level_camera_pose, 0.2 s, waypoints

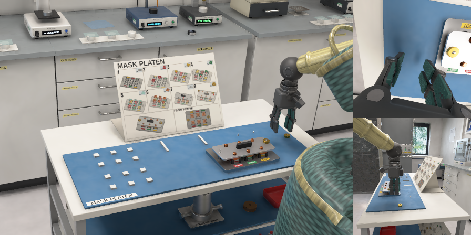R 446 879 1672, -1 100 0, -97 -1 -24, 46. Camera 963, 3 46 89, 100 -6 0
R611720668499600500403499476046

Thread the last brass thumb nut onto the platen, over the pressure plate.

R613720671499600500413499451046
